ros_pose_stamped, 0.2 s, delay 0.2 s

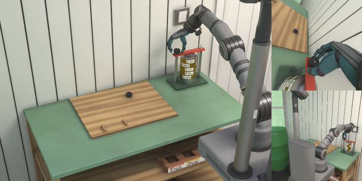R 636 28 197, 0 0 -100, 57 82 0, 41, tips 13 13 104, 18 66 106, 3 67 105. Base. Camera -918 964 1096, 77 -36 -53, -42 -91 -1
pose: {position: {x: 0.6355, y: 0.0283, z: 0.1974}, orientation: {x: -0.297, y: -0.955, z: 0.000, w: 0.002}}
gripper: {position: 0.0408}
thumb: {thumb_x: 0.0133, thumb_y: 0.0129, thumb_z: 0.1042}
index: {index_x: 0.0182, index_y: 0.0662, index_z: 0.1056}
middle: {middle_x: 0.0031, middle_y: 0.0666, middle_z: 0.1050}
base: {forward: 0.0000, left: 0.0000, turn_left: 0.000}

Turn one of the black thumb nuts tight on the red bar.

pose: {position: {x: 0.6358, y: 0.0279, z: 0.1976}, orientation: {x: -0.348, y: -0.937, z: 0.000, w: 0.002}}
gripper: {position: 0.0156}
thumb: {thumb_x: 0.0128, thumb_y: 0.0262, thumb_z: 0.1042}
index: {index_x: 0.0182, index_y: 0.0526, index_z: 0.1051}
middle: {middle_x: 0.0031, middle_y: 0.0531, middle_z: 0.1050}
base: {forward: 0.0000, left: -0.0001, turn_left: 0.000}
